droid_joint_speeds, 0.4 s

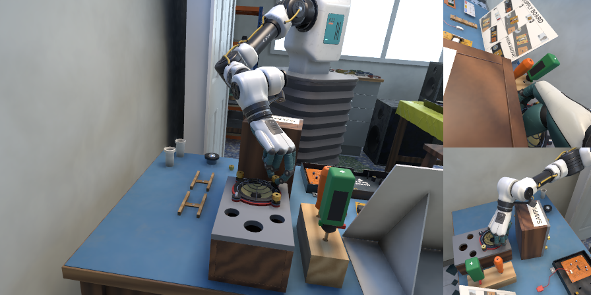R joints 12 52 81 64 -61 -23, 474 -529 138, 0 0 -100, 98 22 0, 13, tips 16 35 123, 24 62 125, 6 64 125, -10 42 57, -22 42 52. Torso joints 440. Base. Camera 987 -962 456, -82 45 -36, 46 89 7

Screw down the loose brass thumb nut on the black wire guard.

[0.00, 0.00, 0.00, 0.01, 0.00, 0.00, 0.78, 0.000, -0.007, 0.002, 0.001, 0.006, 0.001, 0.000, 0.006, 0.000, 0.000, 0.000, 0.000, 0.000, 0.000, 0.000, 0.000, 0.000, 0.000, 0.000]
